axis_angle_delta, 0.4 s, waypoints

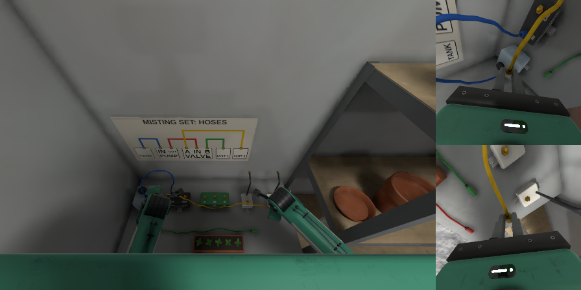R 399 -262 927, 16 -16 -97, 91 -37 21, 15. L 436 279 993, 50 36 -79, -78 -19 -59, 15. Base. Head 0 49. Camera 130 -1 1705, 65 0 -76, 0 -100 0

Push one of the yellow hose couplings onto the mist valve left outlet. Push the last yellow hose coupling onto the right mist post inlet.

right position: 4.5 4.1 3.1; rotation: 0.79 -0.43 -0.45 28.3; gripper: 0.0
left position: 6.9 -12.8 2.1; rotation: -0.95 -0.29 -0.11 26.9; gripper: 0.0
head: 0.2 0.0
